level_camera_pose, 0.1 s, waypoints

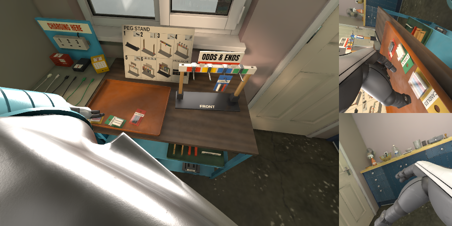R 500 502 -233, 45 34 83, 89 -25 -38, 96, tips 15 -12 123, 21 106 124, 4 106 125. L -369 542 368, 5 82 57, -100 0 8, 42, tips 15 -8 124, 15 -86 125, 6 -44 74. Base. Head 38 55. Camera 603, 0 82 57, 100 0 0
R625626192545534583589475462096t500500500i500500500m500500500 L408635342505582557400500508042t500500500i500500500m500500500 B500500500 E500500

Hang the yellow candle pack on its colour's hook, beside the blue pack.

R625625192 L405638341504582557400500508042m500500499 E499500
